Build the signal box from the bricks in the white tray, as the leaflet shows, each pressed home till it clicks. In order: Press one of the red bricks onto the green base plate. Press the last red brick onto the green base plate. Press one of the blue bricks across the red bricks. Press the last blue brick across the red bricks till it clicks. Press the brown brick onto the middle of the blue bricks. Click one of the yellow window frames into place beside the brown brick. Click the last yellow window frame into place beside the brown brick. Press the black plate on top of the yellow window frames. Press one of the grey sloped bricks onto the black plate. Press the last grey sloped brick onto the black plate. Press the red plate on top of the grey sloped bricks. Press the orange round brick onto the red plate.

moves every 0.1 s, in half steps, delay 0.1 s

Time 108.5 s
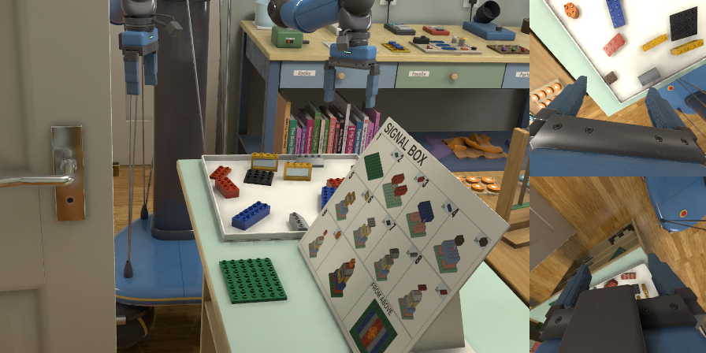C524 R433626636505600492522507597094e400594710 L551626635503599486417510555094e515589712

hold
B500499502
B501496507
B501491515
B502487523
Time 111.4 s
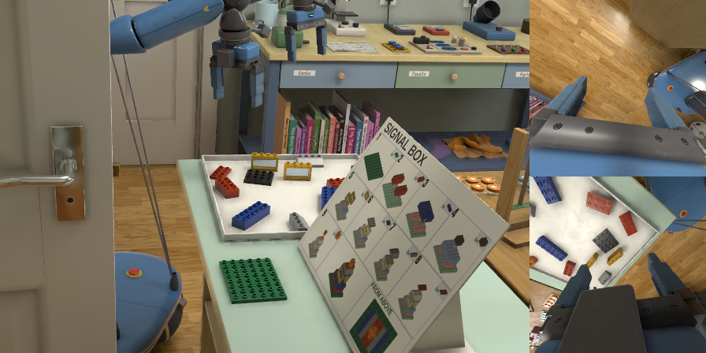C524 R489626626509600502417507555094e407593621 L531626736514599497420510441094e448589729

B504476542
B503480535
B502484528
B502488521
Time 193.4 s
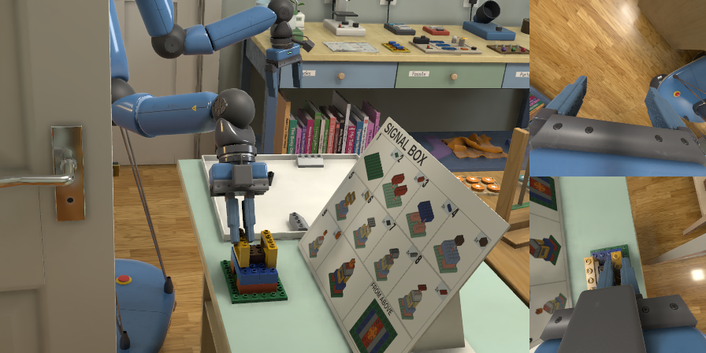C524 R495651512513580441402500478014e425620594 L520655745514599500430510429094e438618724

R498512501
R499514498501500502500
R499518498
R499518498
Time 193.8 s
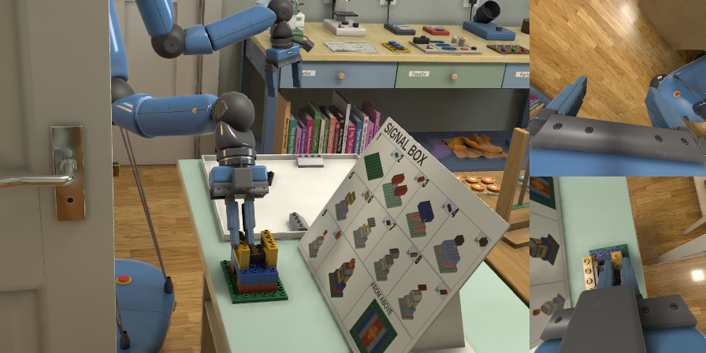C524 R495652512513580441402500478014e425620594 L520655745514599500430510429094e438618724

R497524499504500502500
R497530499
hold
hold
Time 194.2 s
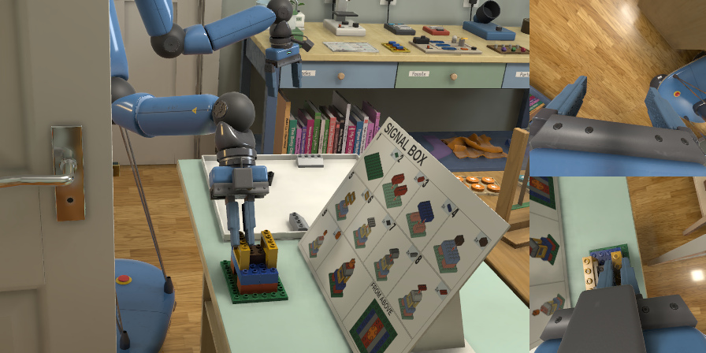C524 R495652512513580441402500478014e425620594 L520655746514599500430510429094e438618724

R497518499503502501500
R497506499501502502511
R497502499
hold
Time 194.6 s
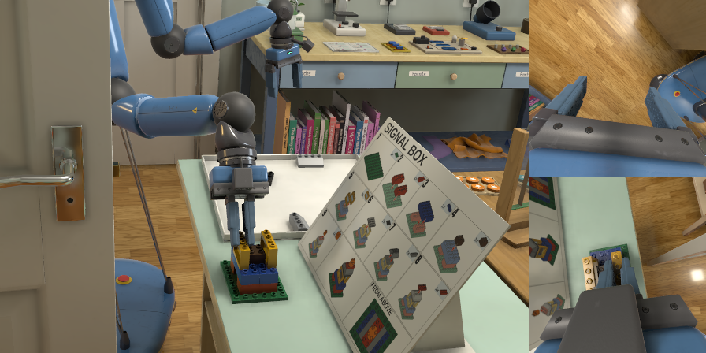C524 R495652512513580441402499478015e425620594 L520655745514599500430510429094e438618724

hold
hold
R500498500
hold
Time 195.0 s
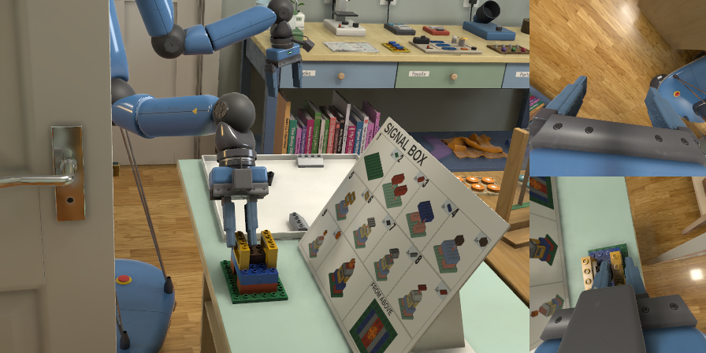C524 R495653512512580441402499479025e425620594 L520655745514599500430510429094e438618724

hold
hold
R500484500
R499468503499498498500
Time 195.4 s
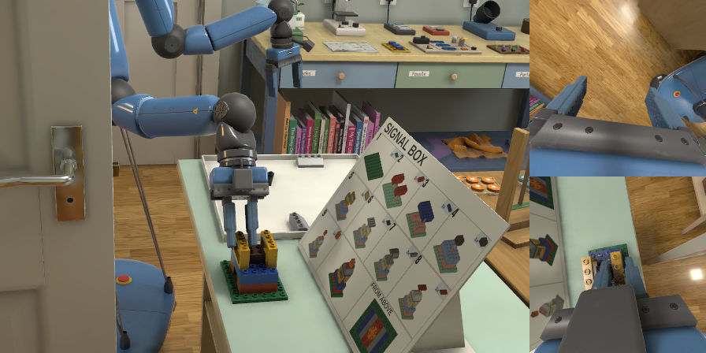C524 R495652512512580441402499479025e425620594 L520655745514599500430510429094e438618724

R501464516499494498500
R500468533500490500500
R504476562500480500500
R505484589500470500540
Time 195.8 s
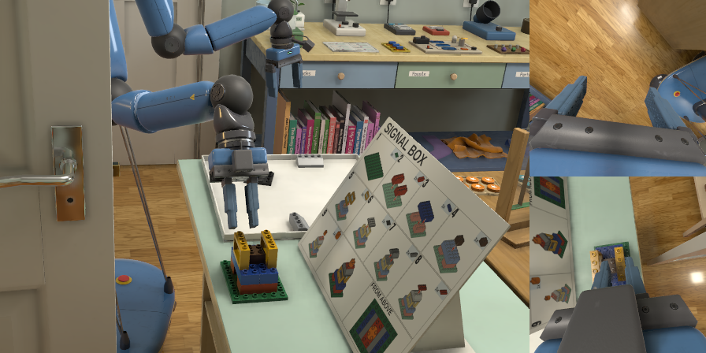C524 R495645518516580442404500473025e424620595 L520655745514599500430510429094e438618724

R505490611500464500540
R506496624500460500540
R508500631500458500540
R508504631501458502534
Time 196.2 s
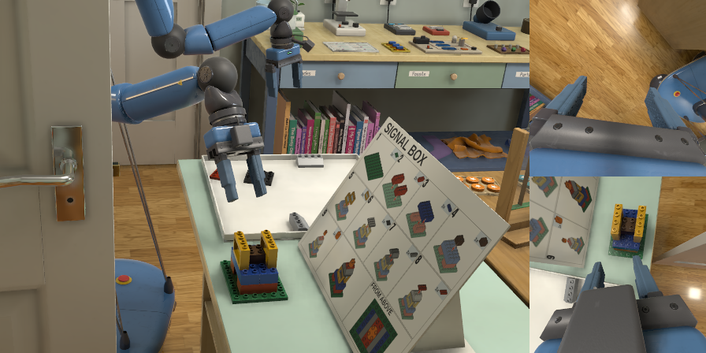C524 R497643543532579448415499447055e412623605 L520655745514599500430510429094e438618724

R508510631503458501500
R509514632502458499500
R508516631500458500500
R508518631502458499500
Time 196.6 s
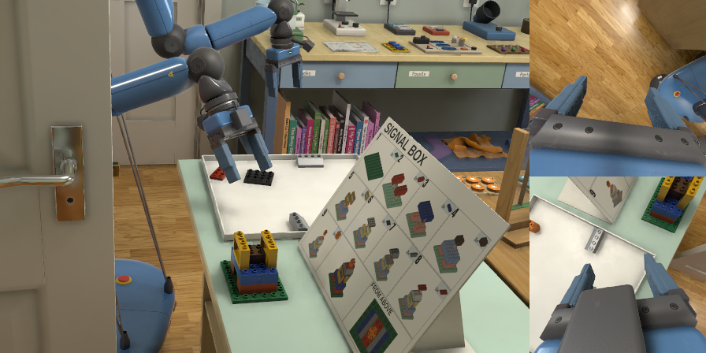C524 R498645573546580461436499423082e398623611 L520655745514599500430510429094e438618724

R510522631502458499500
R512528630502458499500
R513534627503458501500
R512542623501460502500
